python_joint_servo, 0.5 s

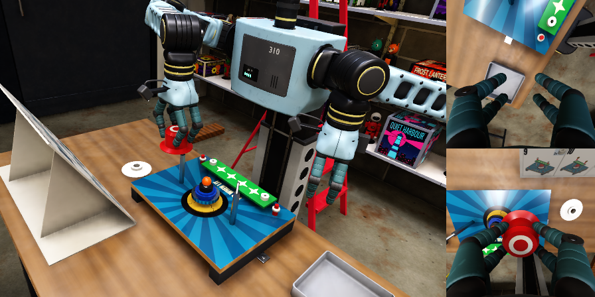R joints 107 -1 -97 67 -72 90 -23, 478 71 209, 0 0 -100, 1 -100 0, 32, tips 19 -24 130, 19 25 130, -19 24 131, -19 -24 131. L joints 102 92 -87 124 -82 102 -122, 353 377 198, 0 0 -100, -91 -42 0, 42, tips 19 29 131, 19 -29 131, -19 -29 131, -19 29 131. Torso joints 717. Base. Camera 850 576 534, -63 -60 -49, -73 68 10
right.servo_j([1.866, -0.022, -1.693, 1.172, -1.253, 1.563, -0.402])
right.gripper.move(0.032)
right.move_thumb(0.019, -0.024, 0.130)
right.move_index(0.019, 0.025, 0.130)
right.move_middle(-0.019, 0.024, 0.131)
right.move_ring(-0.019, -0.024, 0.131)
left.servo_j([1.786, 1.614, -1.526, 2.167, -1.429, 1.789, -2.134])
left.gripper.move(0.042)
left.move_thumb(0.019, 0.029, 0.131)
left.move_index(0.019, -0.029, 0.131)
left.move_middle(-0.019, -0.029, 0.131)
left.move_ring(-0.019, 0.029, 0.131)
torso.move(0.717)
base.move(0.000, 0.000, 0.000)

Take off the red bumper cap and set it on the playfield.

right.servo_j([1.779, 0.135, -1.800, 1.278, -1.315, 1.443, -0.477])
right.gripper.move(0.017)
right.move_thumb(0.018, -0.006, 0.124)
right.move_index(0.019, -0.004, 0.118)
right.move_middle(-0.019, -0.004, 0.118)
right.move_ring(-0.019, 0.004, 0.119)
left.servo_j([1.787, 1.616, -1.525, 2.166, -1.429, 1.790, -2.137])
left.move_index(0.019, -0.029, 0.130)
